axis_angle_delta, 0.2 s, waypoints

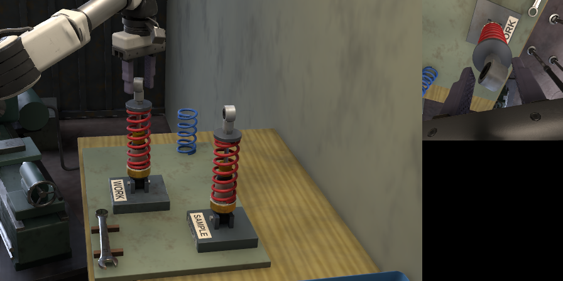R 677 22 304, 0 0 -100, -75 -67 0, 47. Base. Camera 709 -1298 798, 9 90 -43, 100 -8 5

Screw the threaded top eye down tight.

position: 0.0 0.0 -0.1; rotation: 0.00 0.00 1.00 27.5
base: 0.0 0.0 0.0
